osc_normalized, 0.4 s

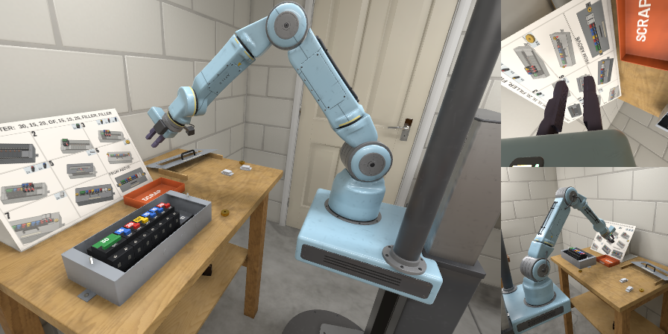R 686 163 1085, 67 16 -73, -74 12 -66, 22. Camera 104 747 1325, 35 -86 -37, -91 -40 6

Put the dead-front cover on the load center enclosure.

[0.320, -0.547, 0.045, -0.095, -0.108, -0.098, 0.38]
